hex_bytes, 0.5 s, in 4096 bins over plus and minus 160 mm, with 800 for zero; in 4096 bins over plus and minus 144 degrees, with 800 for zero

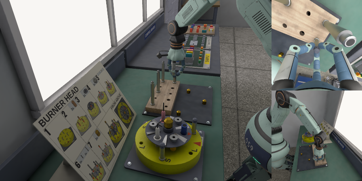R 187 508 1010, 0 100 0, 38 0 93, 12, tips 0 -14 146, 11 7 146, -12 7 145. Base. Camera 1448, -3 51 86, 100 5 0

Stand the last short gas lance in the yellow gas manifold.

8008007C3800800800E5580093673F69672D6D497B72F6D8800800800
